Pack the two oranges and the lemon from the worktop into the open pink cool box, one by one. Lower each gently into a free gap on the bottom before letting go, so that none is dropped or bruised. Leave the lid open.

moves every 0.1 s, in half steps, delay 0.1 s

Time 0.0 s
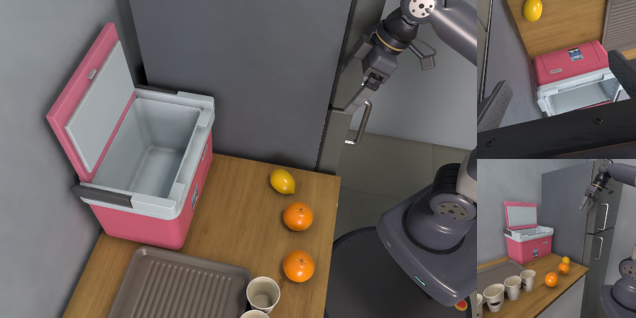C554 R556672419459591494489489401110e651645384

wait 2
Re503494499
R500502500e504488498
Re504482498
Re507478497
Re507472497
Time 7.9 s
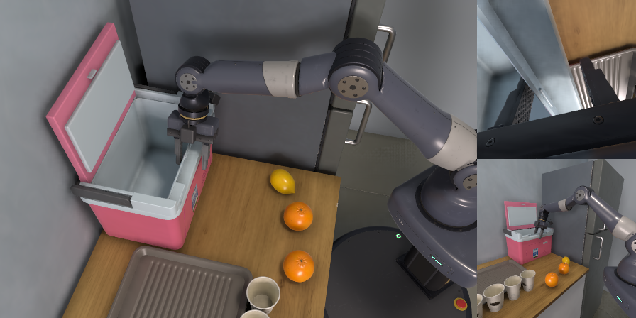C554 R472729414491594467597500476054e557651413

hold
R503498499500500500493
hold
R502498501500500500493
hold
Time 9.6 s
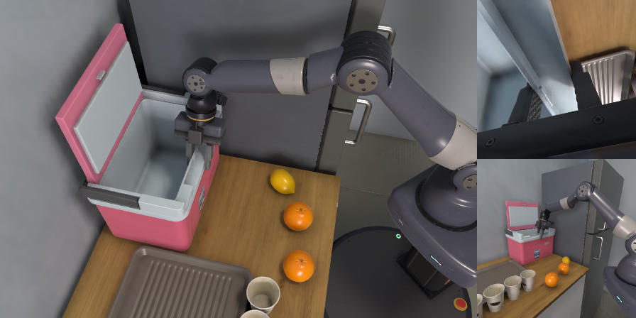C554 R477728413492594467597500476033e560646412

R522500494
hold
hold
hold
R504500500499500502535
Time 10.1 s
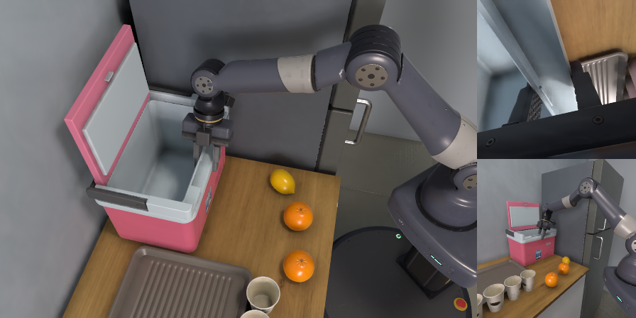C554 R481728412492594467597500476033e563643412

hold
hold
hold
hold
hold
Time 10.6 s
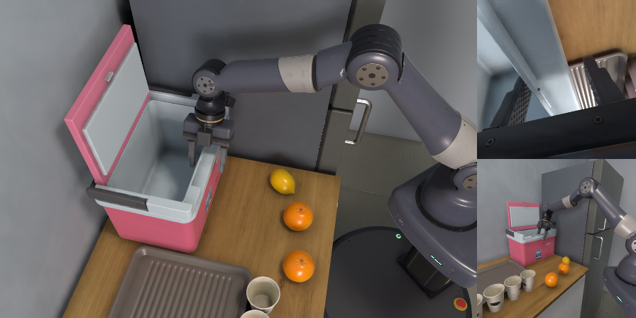C554 R481729412492594467597500476065e563642412

R501498498500500500537
R500496500502500504500
R500494500506498510500
R498488499509494520500
R497486501513494524500
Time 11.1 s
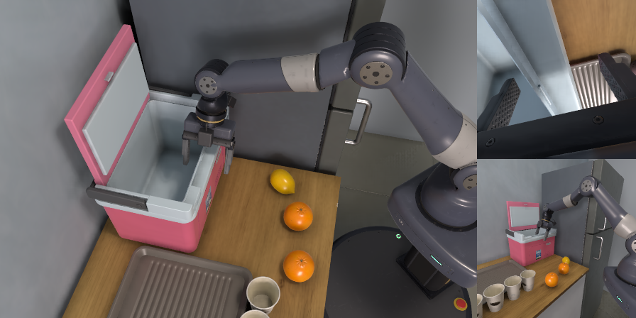C554 R481728412487594469597506477096e564641411

R497482501516494528500
R500482500517492531500
R501482498518492532500
R503482499518492532500
R507482497518492529500
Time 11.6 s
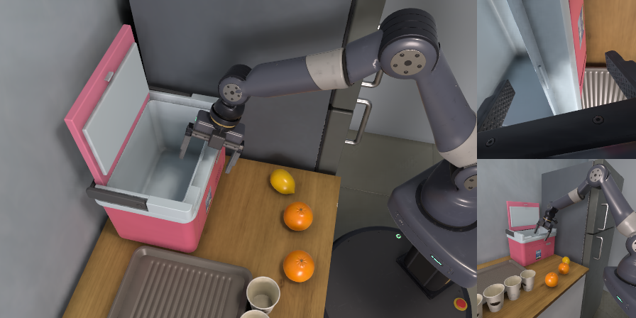C554 R480724411463591482593535487105e574631407

R511482497518492529500
R514484497520490528500
R517486494520490528500
R523490493523492528500
R529492494524492526500
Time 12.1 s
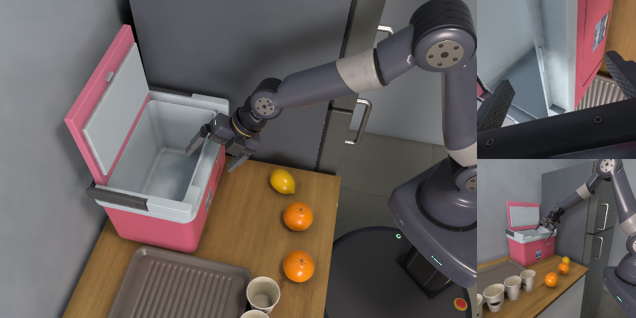C554 R483719410440580494580560504105e585623403

R534496490525490524500
R539502489527490521500
R548508489529490517500
R554514488530490513500
R560522485531488511500
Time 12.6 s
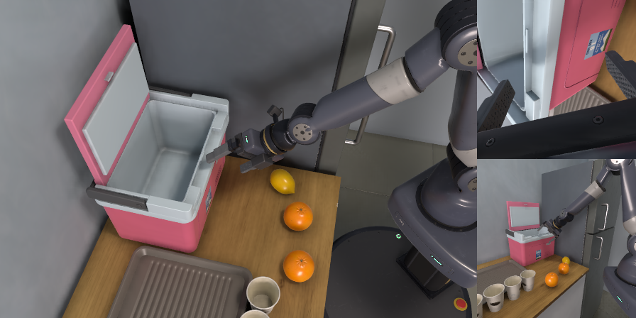C554 R494720407426567507566570529105e594618399

R565530485533488508500
R568534484533488503500
R569538483533488499500
R571542482534486497500
R573544483534486494500
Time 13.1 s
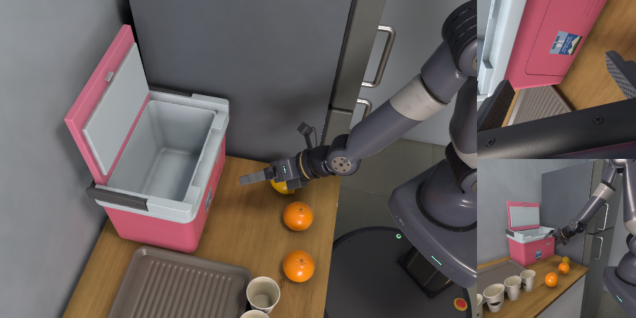C554 R512729402422560517558559557105e596617394

R573544483533488492500
R573544483531488491500
R571544482531488491500
R570546484532488489500
R570546484532488486500
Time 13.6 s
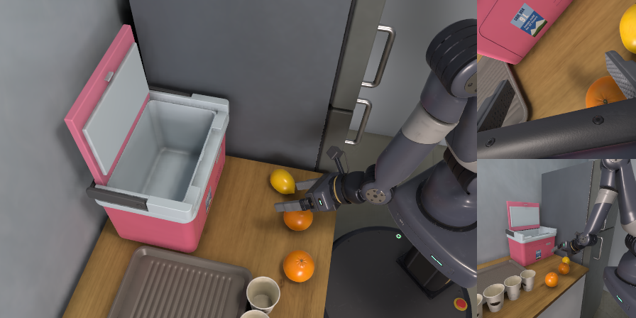C554 R530739397424560525553537576105e589621386

R570544484530488488500
R568540484528488489500
R561536488526488488500
R546528493521490492500
R529518494513494494500
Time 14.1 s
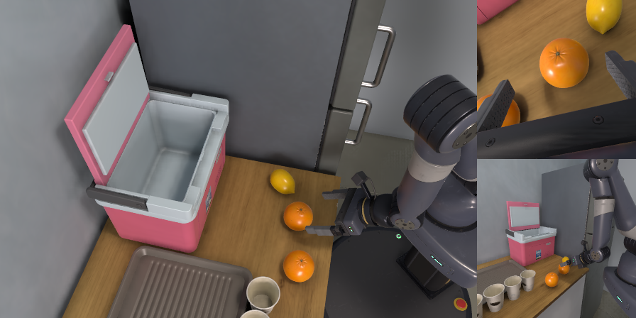C554 R549751393427560533545505589105e580632367

R513508498507498497500
R504502500
hold
hold
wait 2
R498500503
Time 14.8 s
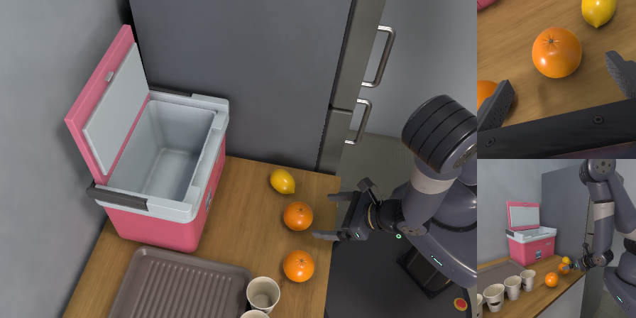C554 R552753392428560535543500590105e578636360

hold
hold
R502500501
hold
R499502502500500500497
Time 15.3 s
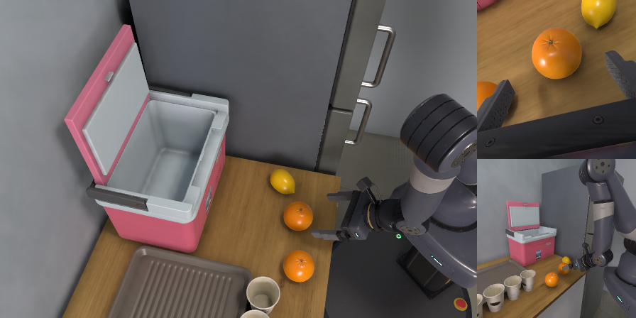C554 R552753392428560535544500590105e578636361

R493506503
R486512508500500500497
R474524512
R465534516500500500497
R458538519
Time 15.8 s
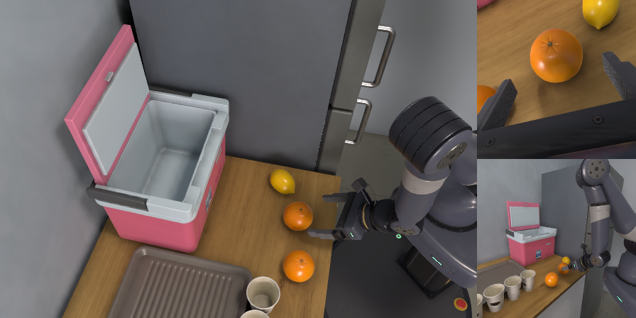C554 R549756394428560535543500590099e573639363

R457538521500498500497
R461534519
R469526517
R479516511
R489510507
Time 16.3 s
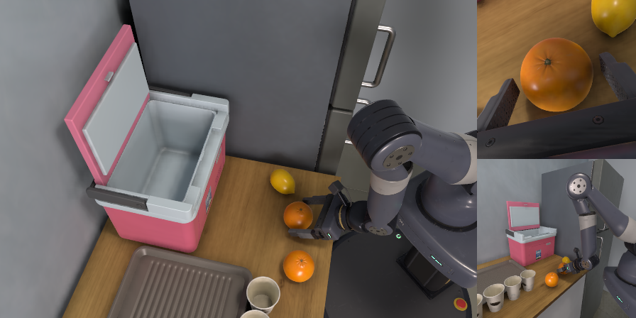C554 R538766398428560534543500590093e560649371

R496504502
R499500502500500500497
hold
hold
hold
hold
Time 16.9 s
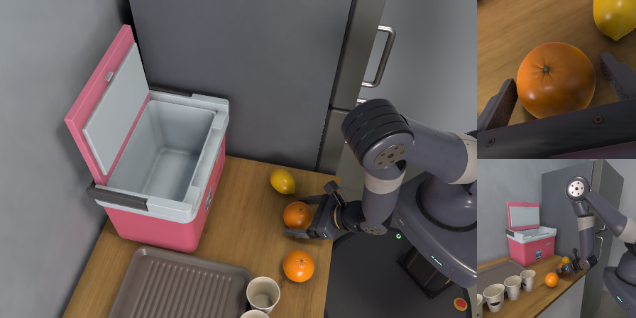C554 R536767399428560534543500590093e559650373

hold
R500500500500500500497
hold
R502498501500500500497
R502498501
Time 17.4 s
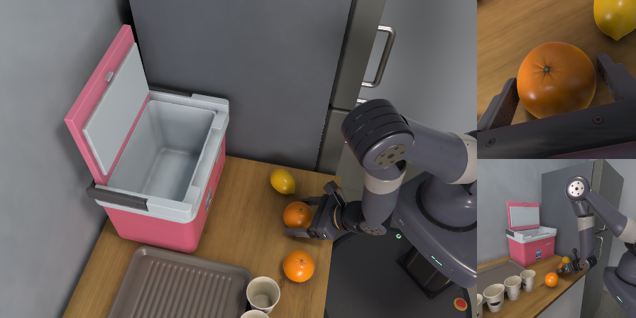C554 R536767399428560534543500590084e559650373

R502500501500500500497
hold
R500500500499500502497
hold
R502498501498500499497
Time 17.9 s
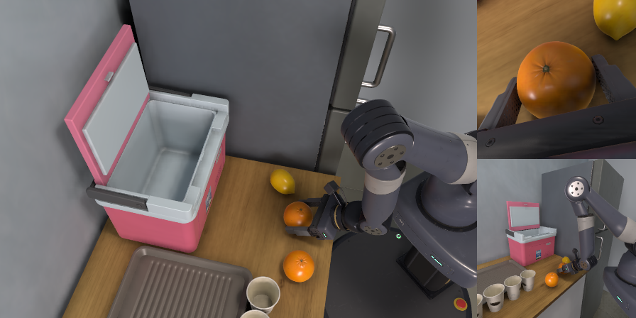C554 R536767399427560534543500590078e559650372

hold
R501500503500500500497
hold
R500500500500500500497
hold
R500500500500500500497
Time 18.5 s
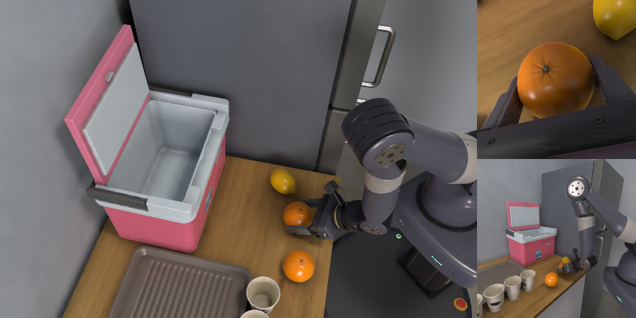C554 R536767399428560534543500590072e559650373

R500500500500500500497
R500500500500500500497
R500500500500500500497
R500500500500500500497
hold
R500500500500500500497
hold
R499498502
R496494502497500501500
R491486504496500502500
R483470506493500503497
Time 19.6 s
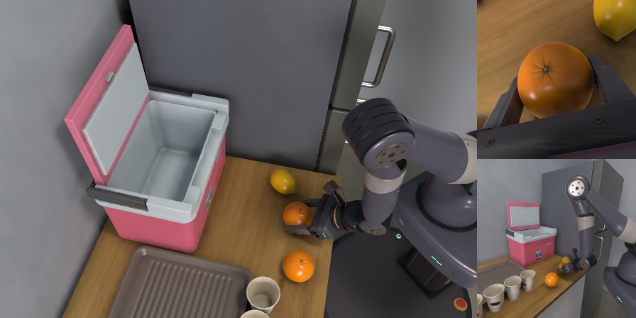C554 R536767399428560534543500590071e559649373

R474454508489500503500
R461434511485500505500
R451420515484500507500
R446412517481498508500
R444412516481498508500
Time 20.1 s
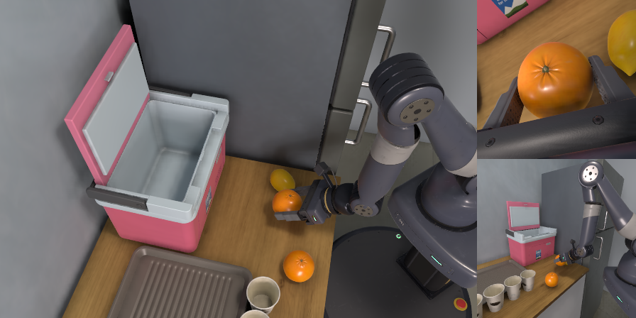C554 R528755401426560529543510590071e572633385

R441412516481498508500
R441414516483498506500
R441412516481500505500
R441414516482500503500
R439418517483500501500
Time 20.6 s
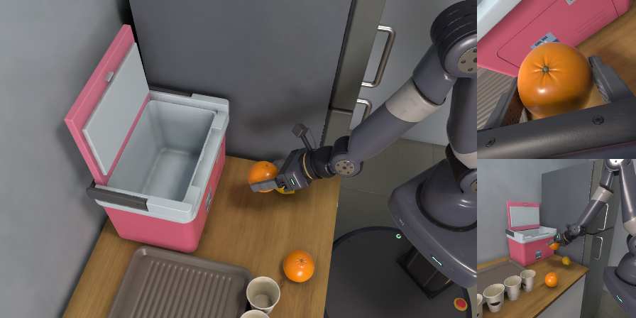C554 R511730406422560516540530586071e594618396

R434420517482502499500
R430426519484504495500
R425436520484504492500
R418450521484506488500
R411464521484510484500
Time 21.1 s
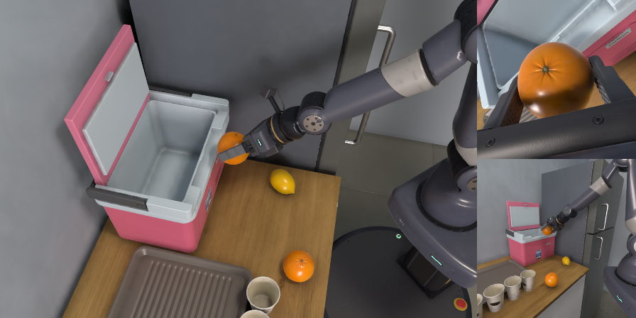C554 R492710412424564508544542580071e600616399

R412486522485512479500
R418504521487512478500
R440512515491510483500
R462510510494506490500
R484502504498502496500
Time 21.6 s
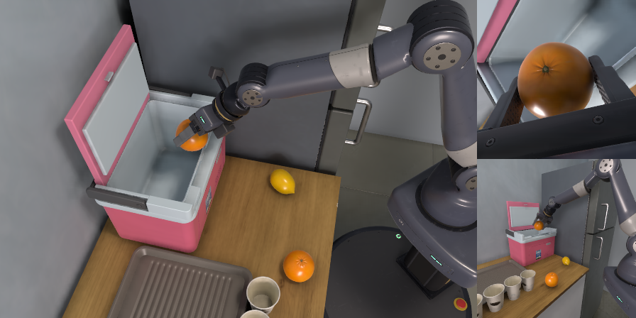C554 R470708418438578506559542569071e583624402

hold
R503498499499500502500
hold
hold
hold
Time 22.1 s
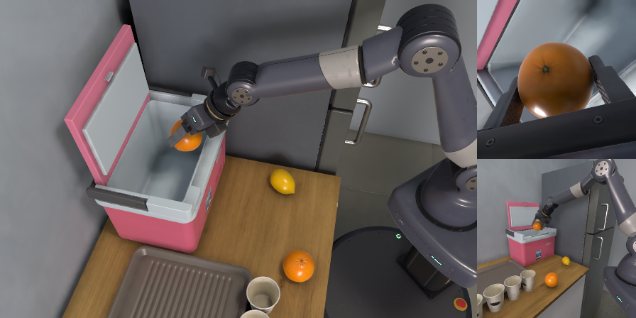C554 R468708418439579505561542567071e580626403

hold
R504496498
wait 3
R491502504497504498500
R478510506492510498500
R462528510488518497500
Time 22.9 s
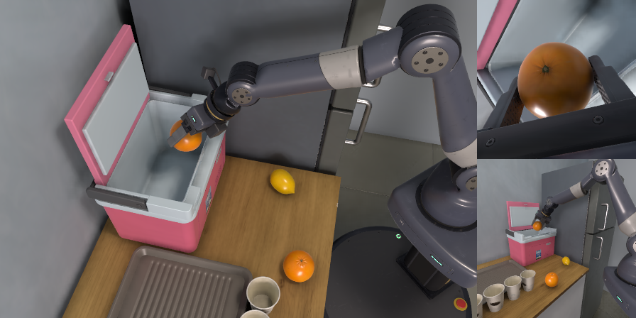C554 R467708418439579505562543566071e579627403

R448544513482522494500
R444556516480522486500
R450560514483520478500
R456570511490522473500
R464580506496522472500
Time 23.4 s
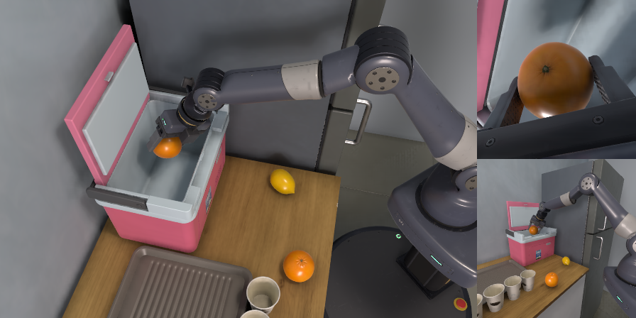C554 R455720422447585504575544549071e563642406

R474588501501516479500
R485594498503510488500
R496592495504502493500
R503584495503496495500
R506570494500492496500
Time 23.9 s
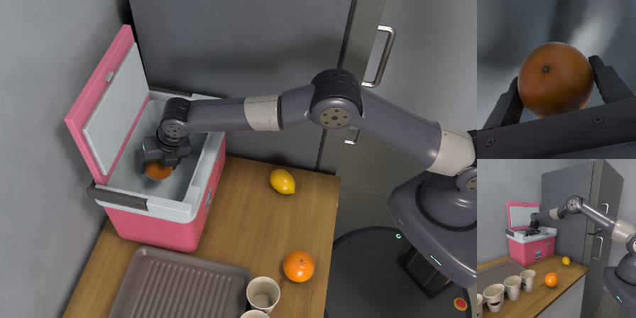C554 R448747422467594509589528536071e548665406

R506554494499492497500
R504530498500494500500
R503514499
hold
R503498499500500500500
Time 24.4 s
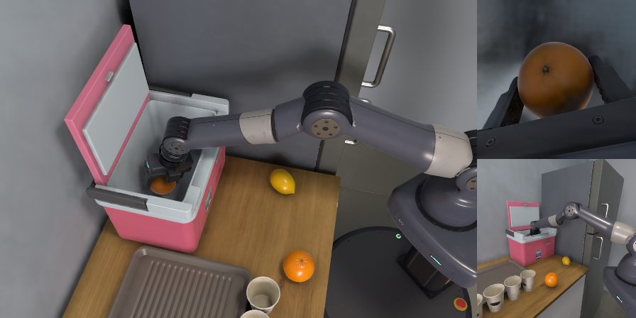C554 R448760421469595507588526541071e545672406

hold
hold
R501498498
R500500500
R500504500
R502504501
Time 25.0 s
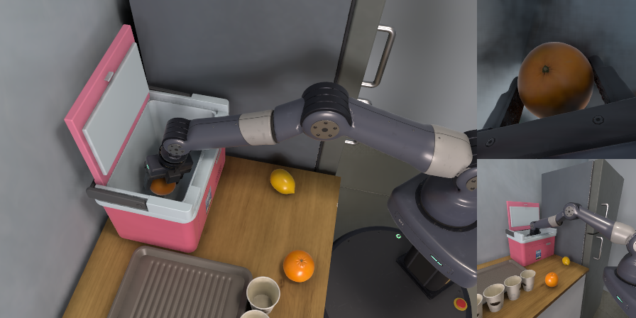C554 R448761421469595507588526541071e545673406

R503504499
R501504498
R501506498
R502506501
R503496499
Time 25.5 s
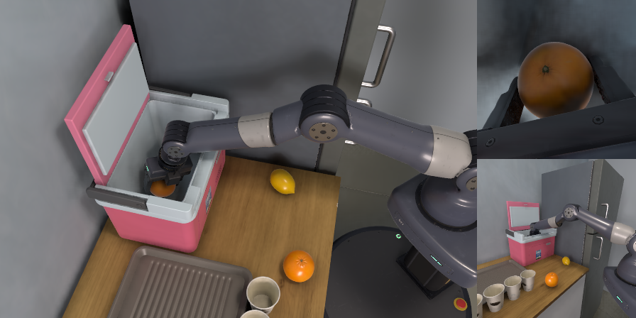C554 R448763421469595507588526541071e544675406

hold
hold
R502496501
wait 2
R503498499
R503500499500498500515
hold
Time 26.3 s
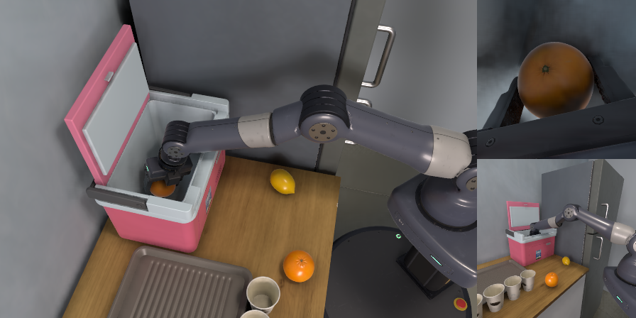C554 R448763421469595507588526541071e544675406

R502502501
hold
hold
hold
R503496499
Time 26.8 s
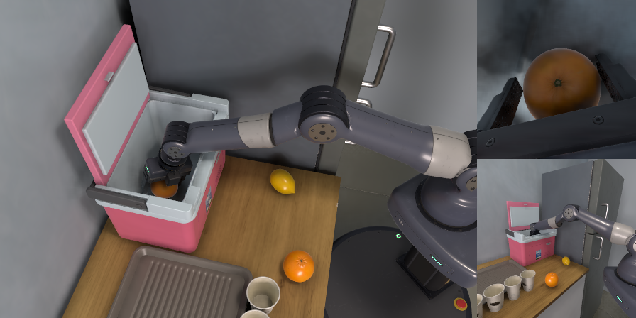C554 R448763421469595507587525542086e544675406

R503490502498502499500
R507480504498504499500
R508464510498504499500
R510448511498506499500
R511434513
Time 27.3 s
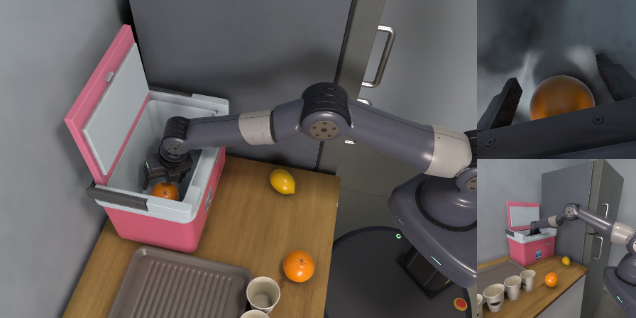C554 R448759422470595507588525540086e545673407

R514422515499504502500
R516412516500502504500
R518408513500498507500
R522406513504494509500
R526414511506492510500
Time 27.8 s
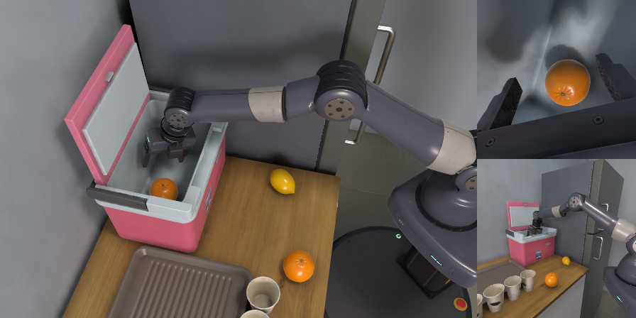C554 R451738426467594507588528537086e551658408

R523434509504492509500
R518458506503494507500
R511480502
R505492499502500501500
hold
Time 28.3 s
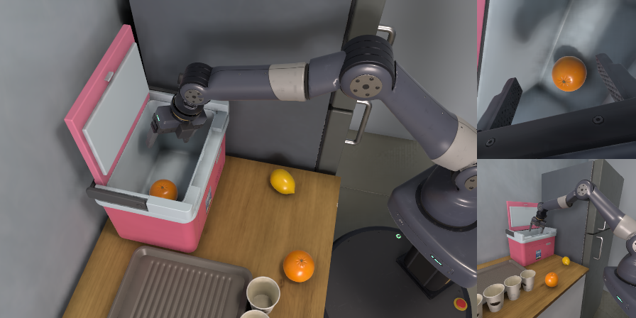C554 R456723428460591508584533543086e560645408

hold
hold
hold
hold
hold
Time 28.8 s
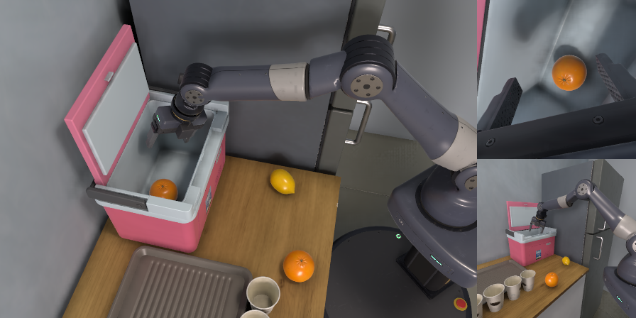C554 R456723428460591508584533543086e560645408

R508488502502496504500
R517474503505492508500
R530456504510488515500
R540444503514484520500
R555438502516482524500
